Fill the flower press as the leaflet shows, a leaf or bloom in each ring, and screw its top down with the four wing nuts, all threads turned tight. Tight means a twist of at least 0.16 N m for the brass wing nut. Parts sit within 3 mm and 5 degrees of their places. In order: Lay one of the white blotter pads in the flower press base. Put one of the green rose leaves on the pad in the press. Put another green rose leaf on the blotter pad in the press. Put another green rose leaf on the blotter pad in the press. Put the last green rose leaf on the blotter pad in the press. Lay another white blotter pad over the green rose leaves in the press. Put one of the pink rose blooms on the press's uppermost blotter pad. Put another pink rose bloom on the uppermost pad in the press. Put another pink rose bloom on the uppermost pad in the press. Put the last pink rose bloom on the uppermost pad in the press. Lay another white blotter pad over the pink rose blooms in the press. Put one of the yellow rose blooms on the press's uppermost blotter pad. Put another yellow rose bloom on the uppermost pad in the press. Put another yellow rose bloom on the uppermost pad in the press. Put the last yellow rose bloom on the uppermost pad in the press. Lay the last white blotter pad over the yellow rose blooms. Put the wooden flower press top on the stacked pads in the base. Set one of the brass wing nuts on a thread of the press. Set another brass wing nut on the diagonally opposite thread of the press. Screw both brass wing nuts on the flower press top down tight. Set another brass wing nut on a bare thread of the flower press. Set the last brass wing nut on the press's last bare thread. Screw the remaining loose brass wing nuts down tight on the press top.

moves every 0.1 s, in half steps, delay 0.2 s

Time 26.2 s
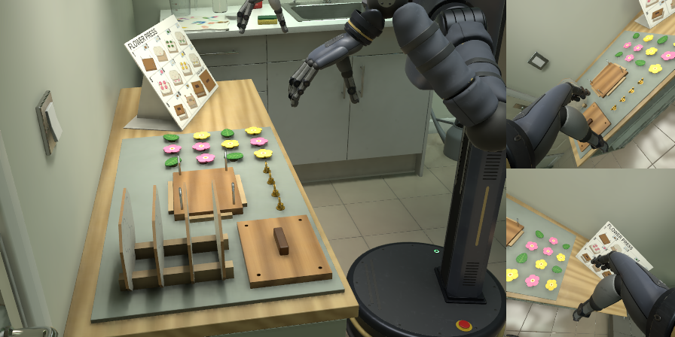C527 R504582620500600500400500508096t515488623i521606624m504606625r487607622l472604602e549554694 L533591504500600500600500492096t515512623i521394624m504394625r487393622l472396602e609599481

hold
B500500502
B500500508
B500500517
B500500527
L502500498 B500500535
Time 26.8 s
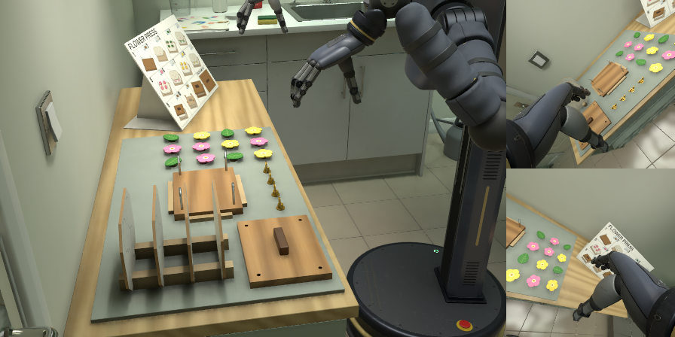C527 R504582618500600500400500507096t515488623i521606624m504606625r487607622l472604602e548554693 L535591503500600500600500493096t515512623i521394624m504394625r487393622l472396602e610599481

R502500496 B500500542
L502500498 B500500548
B500500555
B500500561
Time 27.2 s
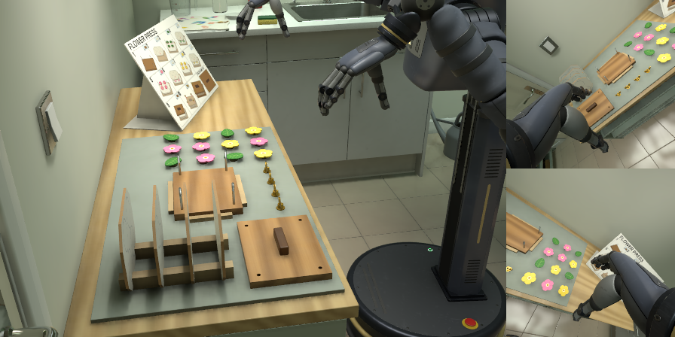C527 R504582602500600500400500495096t515488623i521606624m504606625r487607622l472604602e540554683 L548591491500600500600500505096t515512623i521394624m504394625r487393622l472396602e624599479

R500498498 L502500500 B500500566
B500500571
L502500500 B500500575
B500500577
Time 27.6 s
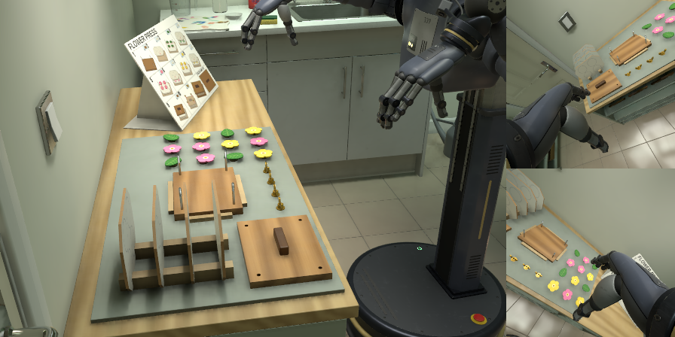C527 R510582572500600500404500473096t515488623i521606624m504606625r487607622l472604602e527554658 L578591474500600500596500527096t515512623i521394624m504394625r487393622l472396602e657600480

L502498500 B500500579
B500500581
B500500581
R502500500 B500500580
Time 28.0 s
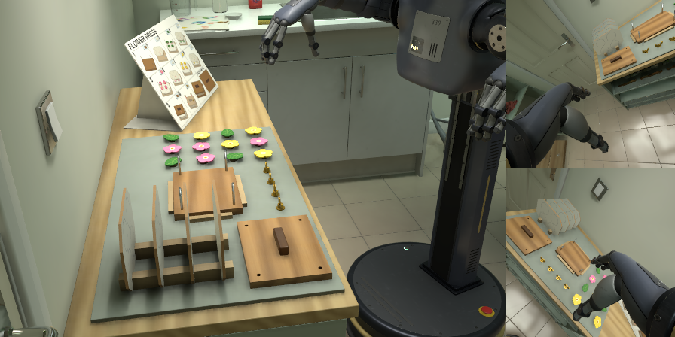C527 R524582543500600500413500451096t515488623i521606624m504606625r487607622l472604602e520554629 L614591464500600500587500549096t515512623i521394624m504394625r487393622l472396602e689600488

B500500578
R500500502 L500500502 B500500576
B500500572
B500500568
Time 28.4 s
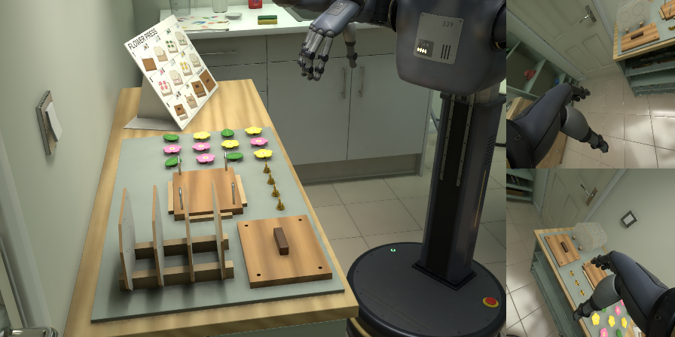C527 R545582517500600500427500431096t515488623i521606624m504606625r487607622l472604602e520554600 L651591462500600500573500569096t515512623i521394624m504394625r487393622l472396602e718600504

B500500563
B500500558
R498500502 B500500551
L498498500 B500500543
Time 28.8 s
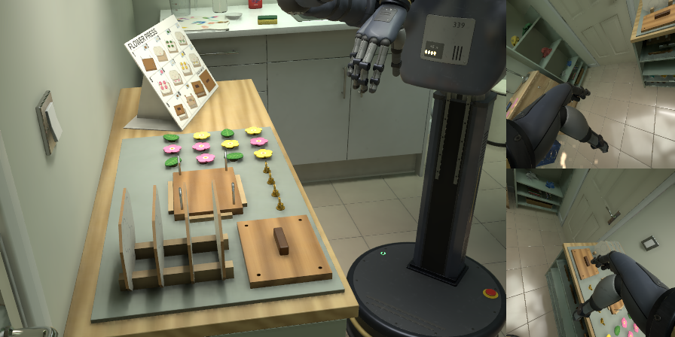C527 R566582501500600500442500418096t515488623i521606624m504606625r487607622l472604602e525554577 L681591468500600500558500582096t515512623i521394624m504394625r487393622l472396602e738600522

L496498500 B500500536
B500500529
B500500520
R498500502 L498500500 B500500511
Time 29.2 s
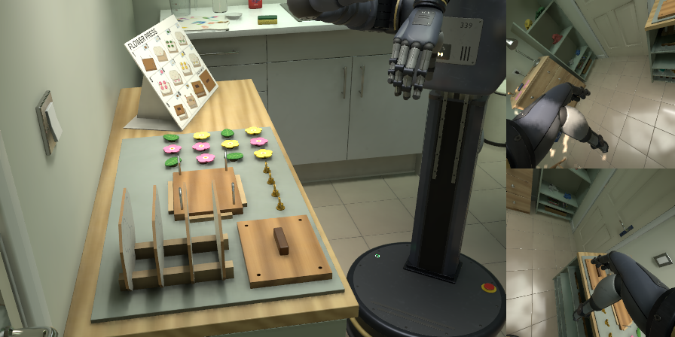C527 R579582494500600500451500413096t515488623i521606624m504606625r487607622l472604602e529554566 L696591473500600500549500587096t515512623i521394624m504394625r487393622l472396602e746600532

R496500502 L496500500 B501500504
B507500500
B518500499
B530500499
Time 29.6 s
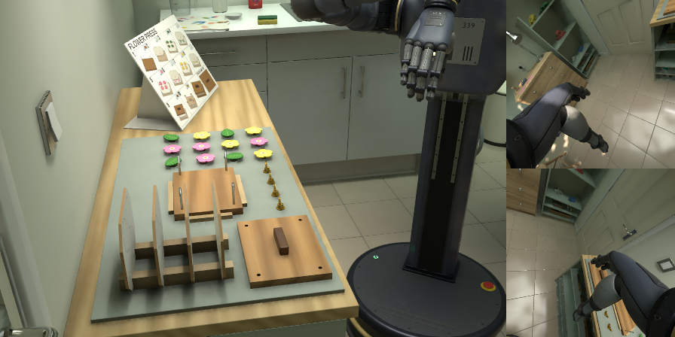C527 R582582492500600500454500411096t515488623i521606624m504606625r487607622l472604602e530554562 L700591475500600500546500589096t515512623i521394624m504394625r487393622l472396602e750599536

R496504490 B540500499
B548500499
B555500499
B560500499
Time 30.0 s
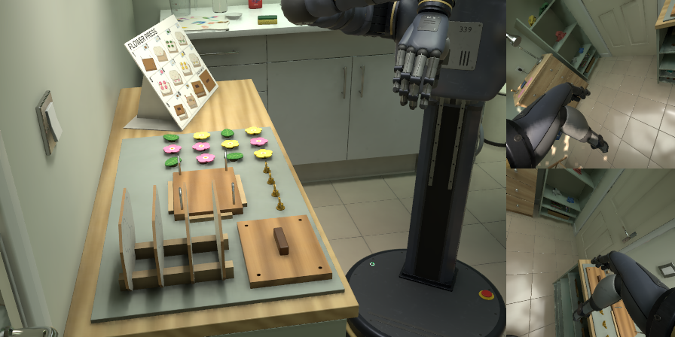C527 R575582479500600500454500411096t515488623i521606624m504606625r487607622l472604602e525554551 L693591461500600500546500589096t515512623i521394624m504394625r487393622l472396602e744599525

B563500499
B564500499
B564500499
B561500499
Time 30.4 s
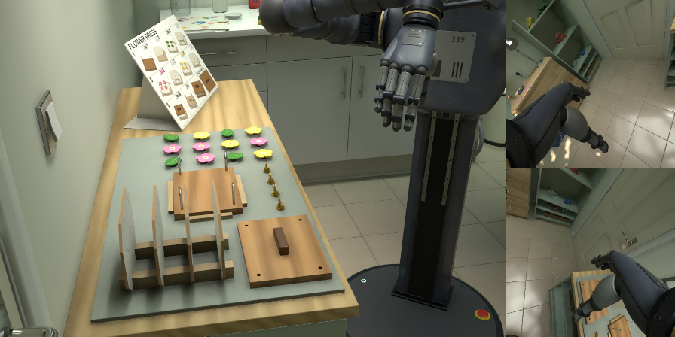C527 R562582456500600500454500411096t515488623i521606624m504606625r487607622l472604602e513554529 L680591437500600500546500589096t515512623i521394624m504394625r487393622l472396602e732599502

B556500499
B549500499
B541500500
B531500500
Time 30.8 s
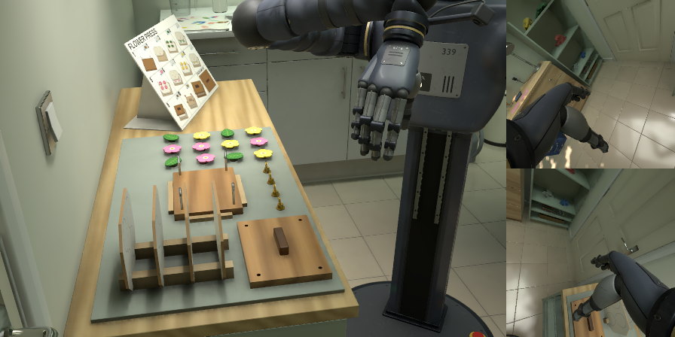C527 R548582430500600500453500411096t515488623i521606624m504606625r487607622l472604602e498554500 L666591411500600500547500588096t515512623i521394624m504394625r487393622l472396602e717599473

B520500500
B509500499
B502500496
B500500488
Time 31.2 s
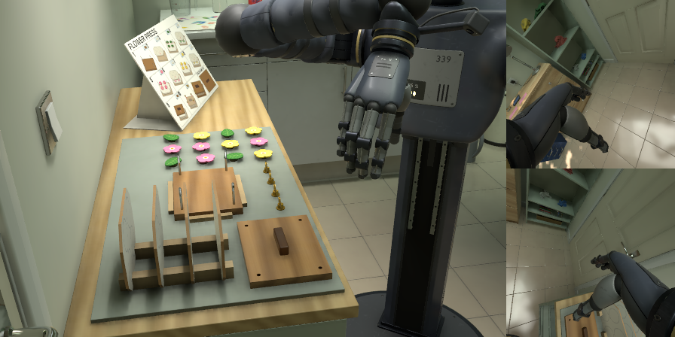C527 R543582421500600500453500412096t515488623i521606624m504606625r487607622l472604602e493554492 L661591402500600500547500588096t515512623i521394624m504394625r487393622l472396602e712599464

B500500477
R494502498 B500500467
L494500496 B500500458
B500500450
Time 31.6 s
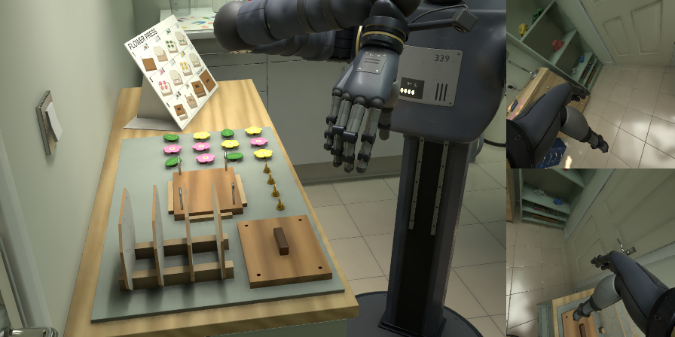C527 R536582426500600500448500415096t515488623i521606624m504606625r487607622l472604602e490554499 L653591399500600500552500585096t515512623i521394624m504394625r487393622l472396602e707599457

R500498504 B500500442
B500500435
R498500502 L498500500 B500500430
L496500500 B500500426
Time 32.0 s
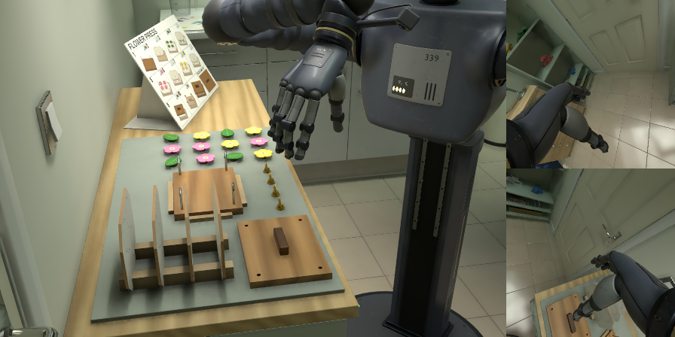C527 R519582437500600500436500423096t515488623i521606624m504606625r487607622l472604602e485554513 L630591393500600500564500577096t515512623i521394624m504394625r487393622l472396602e695599445

B500500424
B500500422
B500500422
B500500423
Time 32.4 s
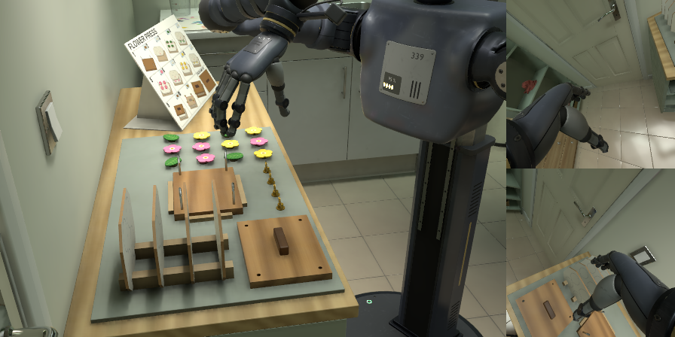C527 R494582462500600500418500443096t515488623i521606624m504606625r487607622l472604602e481554547 L590591391500600500582500557096t515512623i521394624m504394625r487393622l472396602e664599422

B500500425
B501500429
B501500435
B500500441
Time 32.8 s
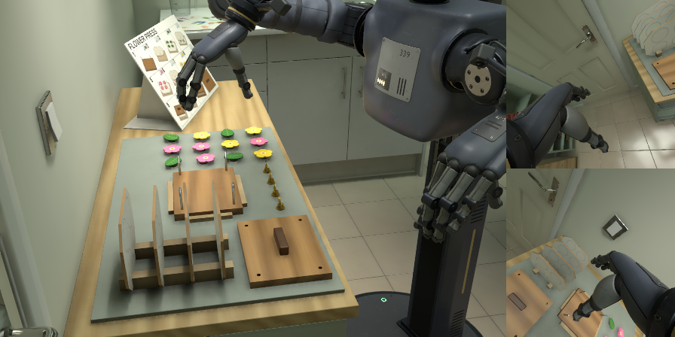C527 R480582485500600500408500460096t515488623i521606624m504606625r487607622l472604602e484554569 L559591396500600500592500539096t515512623i521394624m504394625r487393622l472396602e641599413

L502500500 B500500448
B500500457
B500500467
R500500498 L502500498 B500500476
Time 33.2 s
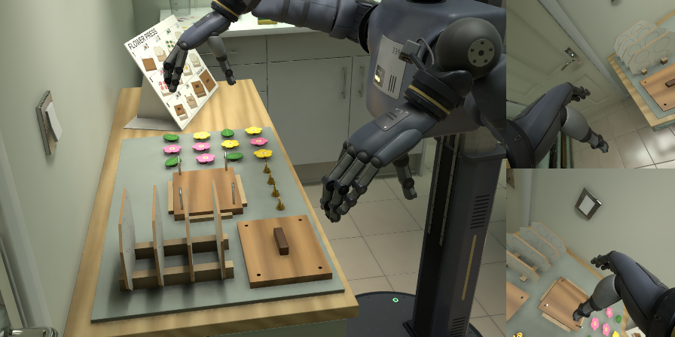C527 R471582509500600500402500478096t515488623i521606624m504606625r487607622l472604602e492554593 L532591407500600500598500521096t515512623i521394624m504394625r487393622l472396602e612599407

R502500496 B500500486
R502500496 L504500498
hold
hold
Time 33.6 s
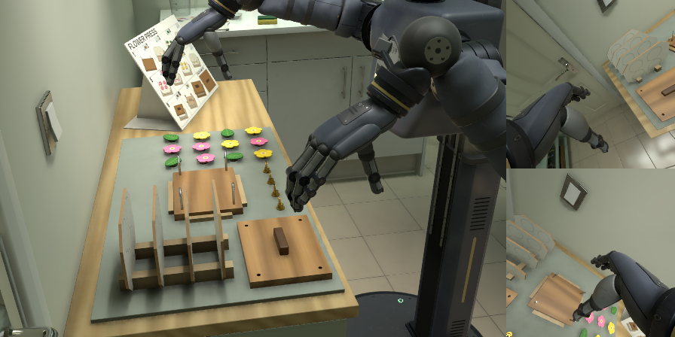C527 R470582515500600500401500483096t515488623i521606624m504606625r487607622l472604602e494554598 L526591410500600500599500517096t515512623i521394624m504394625r487393622l472396602e605599407

hold
hold
R500498500 L500498500
R500486500e500488500 L500486500e500486500
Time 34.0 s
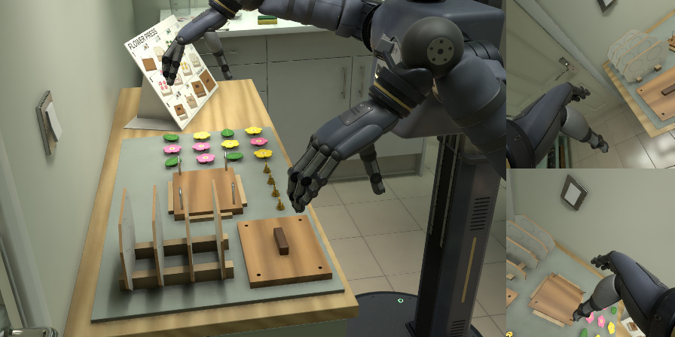C527 R470582515500600500401500483096t515488623i521606624m504606625r487607622l472604602e494554598 L526591410500600500599500517096t515512623i521394624m504394625r487393622l472396602e605599407

R500472500e500472500 L500472500e500472500
R502464502e500464502 L502464502e500466500
R502470502e500468502 L502470502e500470502
R500482502 L500482500
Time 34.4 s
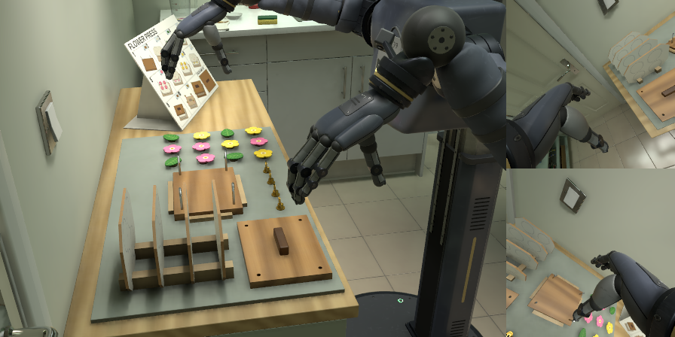C527 R470577515500600500401500483096t515488623i521606624m504606625r487607622l472604602e494548598 L526586410500600500599500517096t515512623i521394624m504394625r487393622l472396602e605594407

R498496500
hold
hold
hold
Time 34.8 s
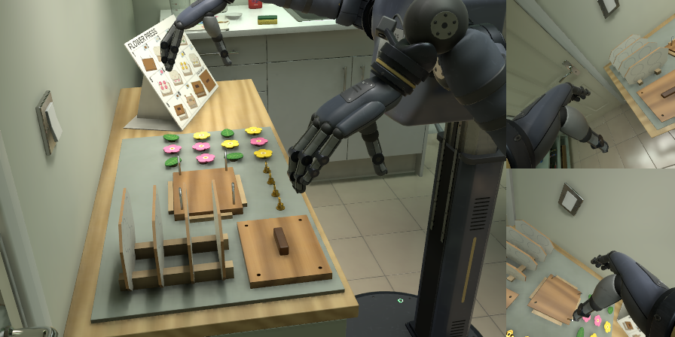C527 R470575515500600500401500483096t515488623i521606624m504606625r487607622l472604602e494546598 L526584410500600500599500517096t515512623i521394624m504394625r487393622l472396602e606592407

hold
R502500500
R504504496496500496500
R510508492492500492500e500500508
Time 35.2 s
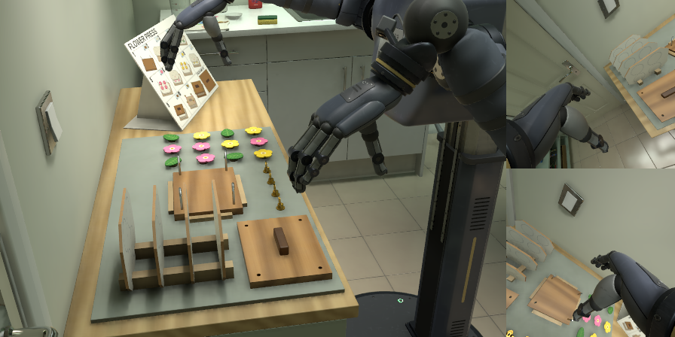C527 R470574515500600500401500483096t515488623i521606624m504606625r487607622l472604602e494546598 L526583410500600500599500517096t515512623i521394624m504394625r487393622l472396602e605592407

R516510489486502489500e501498512
R521510487479504483500e501500516
R529514483475504477500e501502520
R535514477471508471500e501502520 L500500502
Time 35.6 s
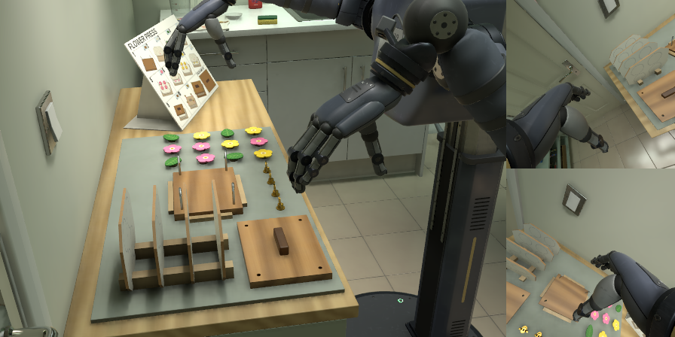C527 R473576512507599492401506484096t515488623i521606624m504606625r487607622l472604602e494546599 L526583410500600500599500517096t515512623i521394624m504394625r487393622l472396602e605592407

R543510474465512465500e503500528
R551506474460514458500e503502532
R557498474458518450500e503506532
R561490473458524442500e506504536
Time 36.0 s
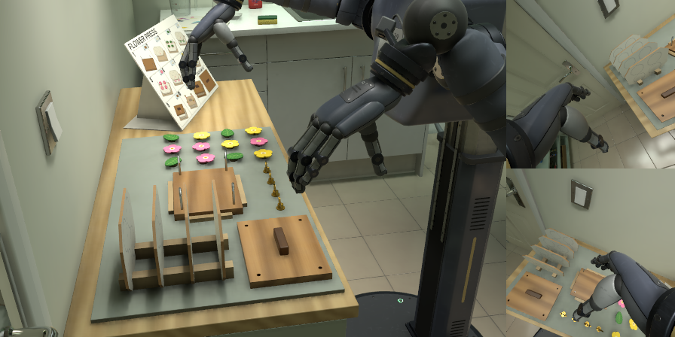C527 R482579506529590467404526487096t515488623i521606624m504606625r487607622l472604602e495547604 L526584410500600500599500517096t515512623i521394624m504394625r487393622l472396602e606592407

R559480473455528432500e508502540
R557466476455534424500e508504542
R549452482456540416500e510506546
R536444488458544408500e512508546
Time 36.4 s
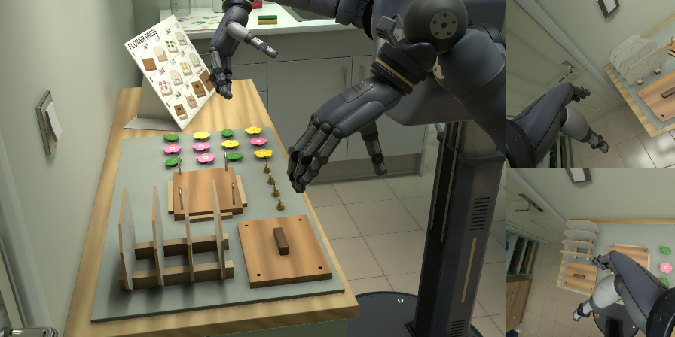C527 R496574499554553435424564489096t515488623i521606624m504606625r487607622l472604602e496547612 L526584410500600500599500517096t515512623i521394624m504394625r487393622l472396602e606592407

R518436495460548400500e514508549
R498432502461550392500e514512547
R476434511463552385500e516512547
R455444522465554381500e518512547
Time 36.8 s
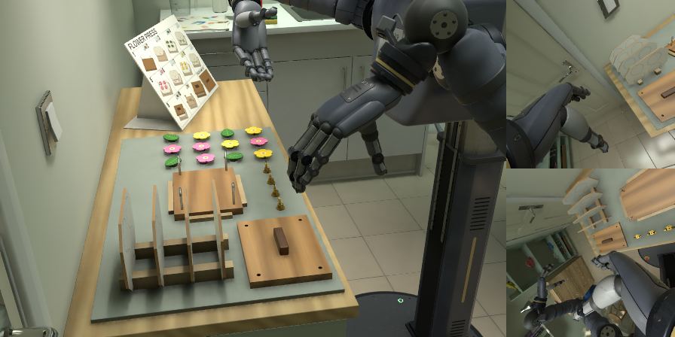C527 R502556496535484408491597479096t515488623i521606624m504606625r487607622l472604602e499549624 L526583410500600500599500517096t515512623i521394624m504394625r487393622l472396602e605592407

R435456535467556377500e520514547
R422474547467556373500e522514547
R412498560467556373500
R409520570467556375500
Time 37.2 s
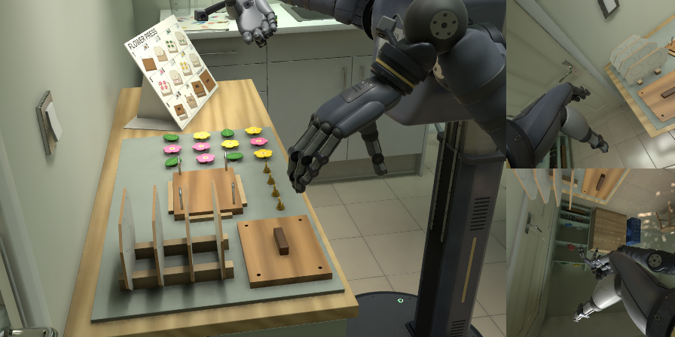C527 R486546503464461415557563447096t515488623i521606624m504606625r487607622l472604602e503551634 L526584410500600500599500517096t515512623i521394624m504394625r487393622l472396602e606592407

R415544580467558377500
R426564587467560381500
R440580593467560387500
R456594594467560393500
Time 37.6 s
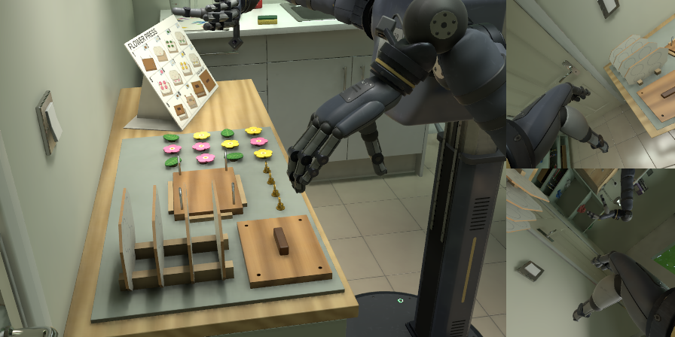C527 R467554518417499445555497417096t515488623i521606624m504606625r487607622l472604602e507552642 L526584410500600500599500517096t515512623i521394624m504394625r487393622l472396602e606592407

R474600595470562399500e527510535
R494600594474562407500e527500527
R512598590478562417500e525504527
R526592585483558425500e525506525
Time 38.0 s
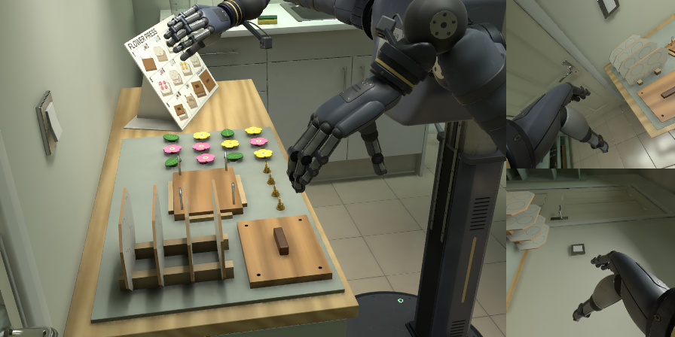C527 R458578541423560478490455411096t515488623i521606624m504606625r487607622l472604602e513555650 L526584410500600500599500517096t515512623i521394624m504394625r487393622l472396602e605592407

R535584579487556432500e523502523
R541574570489552440500e519506515
R545564560494546448500e517506515
R544552552496540456500e517502515
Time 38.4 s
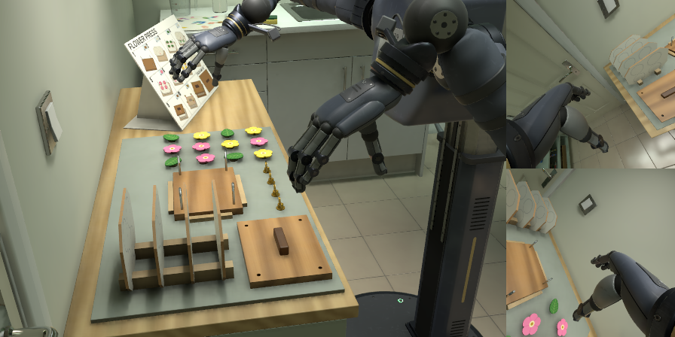C527 R467601562466594496427471439096t515488623i521606624m504606625r487607622l472604602e520557658 L526583410500600500599500517096t515512623i521394624m504394625r487393622l472396602e605592407

R540540542498534464500
R533532535501528472500
R527524525501522480500
R519514515499514486500
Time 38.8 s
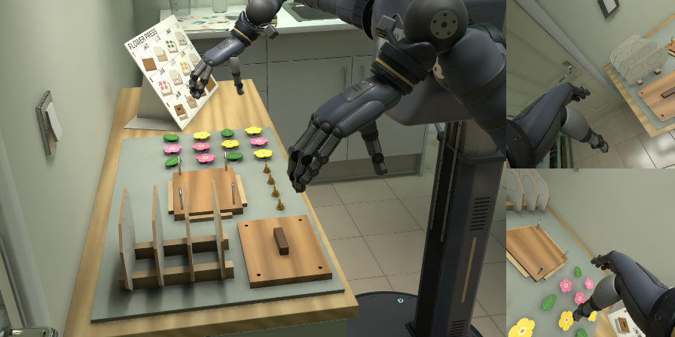C527 R476610571491600499409492460096t515488623i521606624m504606625r487607622l472604602e523558660 L526583410500600500599500517096t515512623i521394624m504394625r487393622l472396602e605592407

R510506508
hold
R500500500502500500500
hold
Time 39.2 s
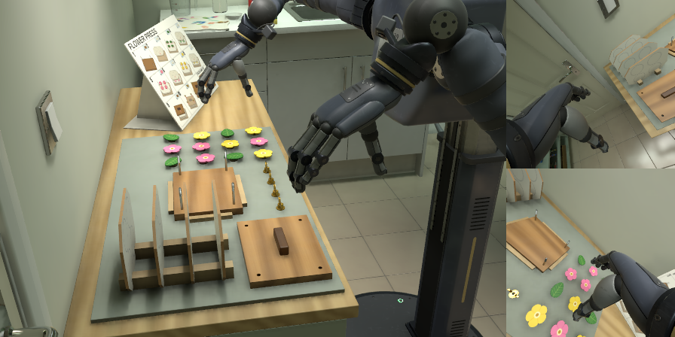C527 R480613574500600499405500468096t515488623i521606624m504606625r487607622l472604602e524559661 L526584410500600500599500517096t515512623i521394624m504394625r487393622l472396602e605592407

hold
hold
L498500502
L494500504
L490500508502502502500e492502500
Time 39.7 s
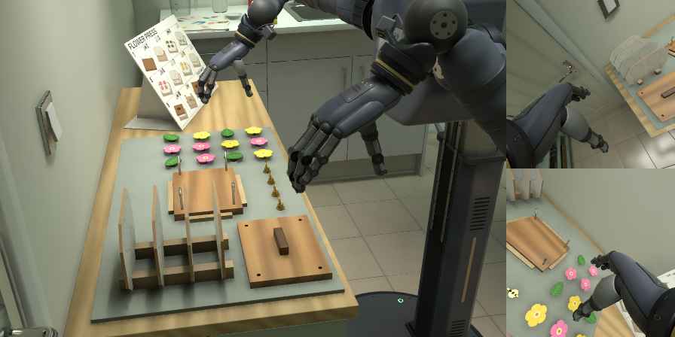C527 R480613574500600500405500468096t515488623i521606624m504606625r487607622l472604602e524559661 L526584410500600500599500517096t515512623i521394624m504394625r487393622l472396602e605592407

L487502513e488506501
L485502517502502502500e488500499
L481502521502504502500e484500499
L477502525504506502500e480502499
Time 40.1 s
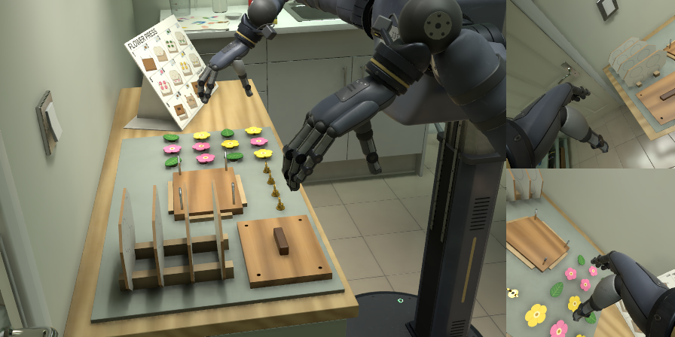C527 R480613574500600500405500468096t515488623i521606624m504606625r487607622l472604602e524558661 L524584412499600501599501516096t515512623i521394624m504394625r487393622l472396602e604592407

L473502529504506502500e476504499
L471504533504506502500e474502499
L468502537504506504500e478496497
L468500541504506504500e474496497
